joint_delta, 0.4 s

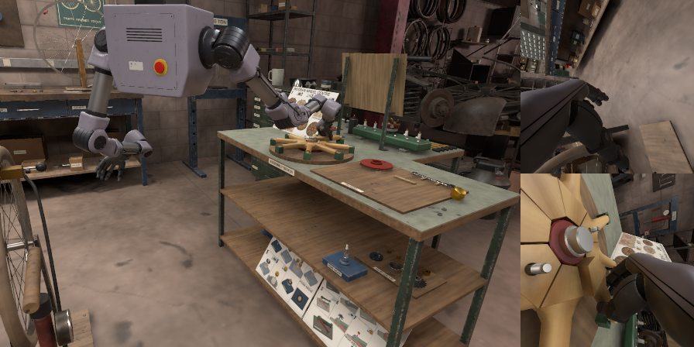R joints 39 24 59 43 -54 -82, 704 -472 866, 48 -36 -80, 62 78 2, 19, tips 15 28 124, 22 63 125, 5 62 125, -12 43 55, -28 40 51. L joints -20 12 95 -24 -95 69, 188 445 667, -52 1 -85, -22 -97 12, 96, tips 15 12 123, 26 -105 124, 5 -106 125, -16 -106 122, -40 -102 103. Torso joints 433. Base. Camera -958 -661 1232, 90 29 -33, 32 -95 4

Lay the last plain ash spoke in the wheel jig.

R501497480506515485485t504532487i499483494m500485493r500499501l500500500 Lm500500500
